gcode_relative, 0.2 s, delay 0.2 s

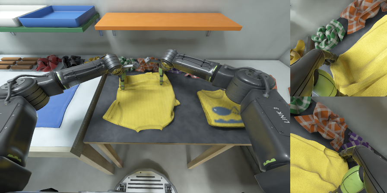R 668 -90 14, 2 1 -100, 100 -5 2, 96, tips 15 -10 123, 21 106 124, 4 107 125, -13 106 122, -28 104 102. L 621 146 15, 2 1 -100, -99 -11 -2, 96, tips 15 9 123, 21 -106 124, 4 -107 126, -13 -107 122, -28 -105 102. Base. Camera 99 2 473, 66 1 -75, 2 -100 0

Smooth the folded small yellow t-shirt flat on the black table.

T1 G91 G1 X0.0 Y0.3 Z2.3 A0.0 B0.0 C0.0 S83.9
T1 M100 (thumb) -0.1 11.7 2.3
T1 M100 (index) 0.1 -11.5 1.1
T1 M100 (middle) 0.4 -9.4 -0.3
T1 M100 (ring) -0.1 -8.6 -0.4
T1 M100 (little) -0.1 -5.8 3.5
T2 G91 G1 X-0.2 Y0.1 Z1.4 A0.0 B0.0 C0.0 S83.8
T2 M100 (thumb) 0.5 -11.1 1.8
T2 M100 (index) 0.1 11.4 1.1
T2 M100 (middle) -0.1 9.3 0.5
T2 M100 (ring) -0.1 8.0 0.3
T2 M100 (little) -0.3 5.4 2.9
